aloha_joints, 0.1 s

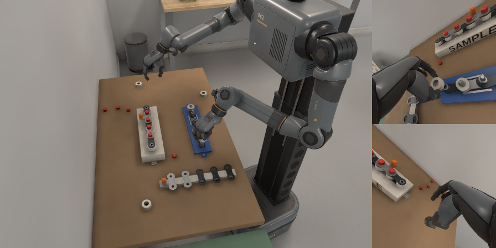R joints -26 53 1 120 30 -53 32, 439 -442 153, -1 -1 -100, 99 -17 0, 31, tips 17 14 123, 26 78 125, 6 44 75, -13 40 66. L joints 4 19 -66 108 -26 -83 76, 383 -13 83, 1 0 -100, -99 -10 -1, 17, tips 16 -24 123, 26 -69 124, 6 -45 64, -14 -42 57. Torso joints 844. Base. Camera 821 763 1012, -30 -66 -69, -90 43 -2
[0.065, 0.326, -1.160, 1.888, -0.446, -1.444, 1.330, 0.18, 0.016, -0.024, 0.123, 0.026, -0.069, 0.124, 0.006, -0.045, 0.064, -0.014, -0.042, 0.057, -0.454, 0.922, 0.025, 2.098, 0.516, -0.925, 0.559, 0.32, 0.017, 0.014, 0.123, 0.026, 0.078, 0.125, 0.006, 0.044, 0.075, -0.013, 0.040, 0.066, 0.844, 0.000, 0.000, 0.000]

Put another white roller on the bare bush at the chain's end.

[0.064, 0.312, -1.171, 1.840, -0.459, -1.415, 1.353, 0.02, 0.019, -0.039, 0.120, 0.025, -0.054, 0.120, 0.006, -0.045, 0.064, -0.013, -0.042, 0.057, -0.453, 0.922, 0.024, 2.098, 0.514, -0.926, 0.560, 0.32, 0.017, 0.014, 0.123, 0.026, 0.079, 0.125, 0.006, 0.044, 0.075, -0.013, 0.040, 0.066, 0.844, 0.000, 0.000, 0.000]
